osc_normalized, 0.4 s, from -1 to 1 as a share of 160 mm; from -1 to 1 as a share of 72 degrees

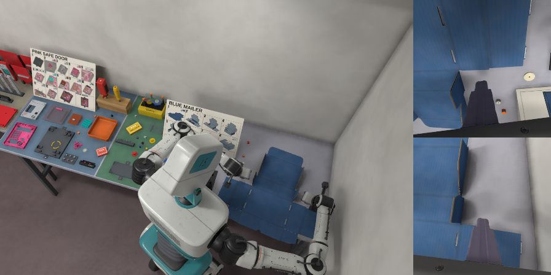R 571 -339 64, 30 25 -92, 27 -95 -17, 0. L 465 -4 62, 39 -4 -92, -32 93 -18, 0. Base. Camera -284 -373 1696, 41 34 -84, 66 -75 2

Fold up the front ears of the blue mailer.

[-0.473, -0.233, -0.037, -0.100, 0.107, 0.018, 0.99, -0.520, -0.084, -0.037, 0.020, 0.145, -0.020, 0.99, 0.000, 0.000, 0.000]
